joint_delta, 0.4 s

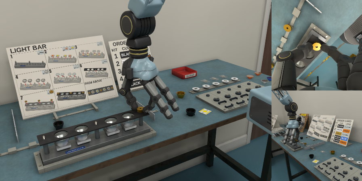R joints -64 36 -26 116 28 34 157, 483 400 905, 0 0 -100, -75 -66 0, 20, tips 0 -23 175, 30 115 164, 0 20 177, -30 118 163. Torso joints 523. Base. Camera -289 663 1308, 88 -28 -39, -32 -95 -4

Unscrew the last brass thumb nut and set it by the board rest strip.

R580483600498394481181485t500511496i500488508m500482493r500487508 B500500500
